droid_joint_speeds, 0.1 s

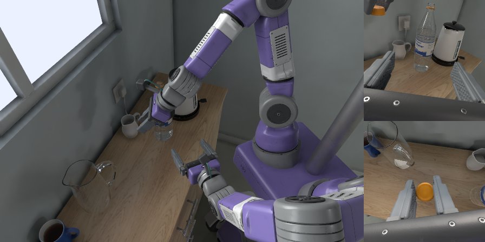R joints 38 1 28 133 96 -25 82, 430 -326 315, 55 -26 -79, -41 -91 0, 30. L joints -7 55 18 127 111 47 -8, 318 -212 258, -1 -99 -17, -100 1 -4, 94. Torso joints 295. Camera 548 234 951, -28 -61 -74, -91 42 0

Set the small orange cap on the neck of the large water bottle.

[0.12, -0.58, -0.49, 0.06, 1.27, 0.27, -1.39, 1.00, -0.37, 0.70, 0.06, -0.47, 0.61, 0.13, -0.43, 0.00, 0.000]
